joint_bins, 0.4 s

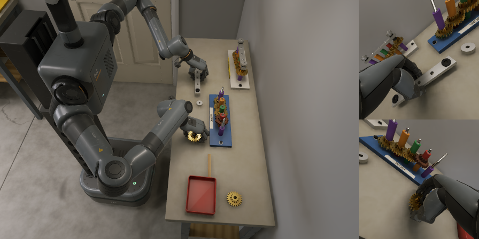R joints 64 63 -71 118 -136 69 -106, 498 -87 27, 0 0 -100, 100 6 0, 49, tips 16 14 124, 26 78 125, 6 82 125, -15 74 121. L joints 24 88 -54 136 27 -57 81, 485 255 26, 0 0 -100, -100 -7 0, 20, tips 17 -27 123, 25 -64 125, 6 -64 124, -14 -64 121. Torso joints 637. Base. Camera 504 -674 981, -7 57 -82, 99 12 0

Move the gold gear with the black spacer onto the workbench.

128 127 128 127 128 128 128 98 125 102 134 129 143 130 128 140 130 128 129 128 128 128 128 128 128 128 128 13 128 128 128 128 128 128 128 128 128 128 128 128 128 128 128 128
